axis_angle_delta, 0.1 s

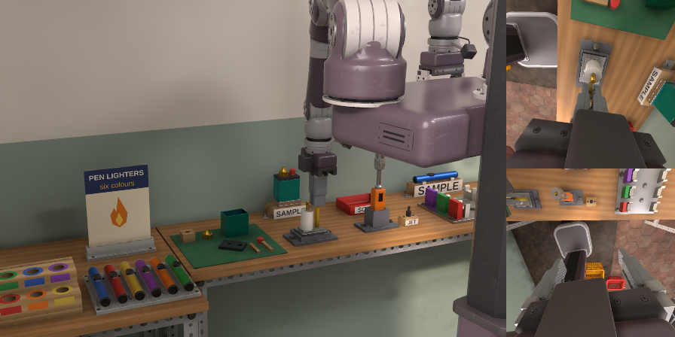R 294 -252 1126, 0 0 -100, 0 -100 0, 94. L 439 -22 896, 0 0 -100, 98 -17 0, 8. Base. Camera -730 900 1408, 81 -51 -28, -54 -84 0

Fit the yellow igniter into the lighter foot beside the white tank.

right rotation: -0.80 0.60 -0.02 0.1
left position: -0.1 0.0 -0.3; gripper: 0.0
base: 0.0 0.0 0.0
